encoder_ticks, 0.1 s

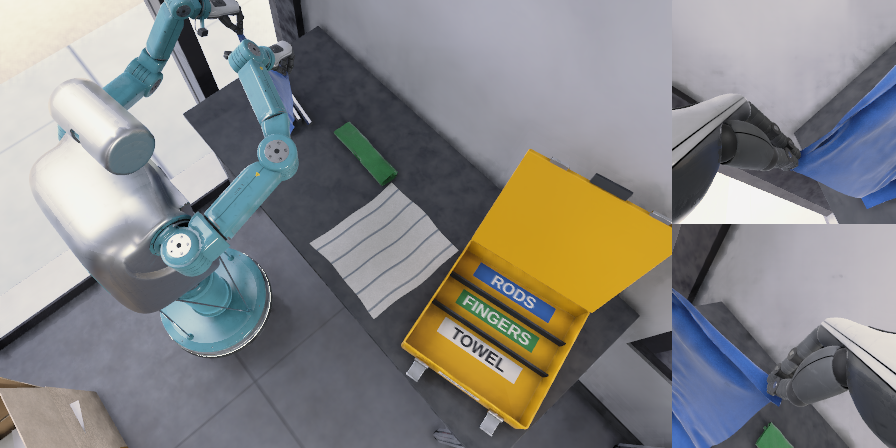R joints 103 0 -80 71 50 -79 63, 625 70 264, 16 2 -99, 98 14 16, 0, tips 16 40 124, 21 46 124, 8 49 126. L joints 65 30 -15 97 35 -96 14, 623 292 264, 17 -2 -99, -98 9 -17, 0, tips 14 -45 125, 21 -49 125, 5 -46 125. Torso joints 264. Base. Camera 115 -754 1339, 24 31 -92, 73 -69 -4
3224,2052,1138,2856,2615,1151,2763,0,16,40,124,21,46,124,8,49,126,2783,2392,1879,3157,2452,953,2204,0,14,-45,125,21,-49,125,5,-46,125,264,0,0,2048

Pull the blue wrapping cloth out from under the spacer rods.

3239,2059,1148,2877,2614,1134,2769,0,19,70,110,19,28,115,5,38,119,2794,2397,1885,3177,2456,939,2209,0,19,-77,110,19,-27,114,5,-36,119,264,0,0,2048
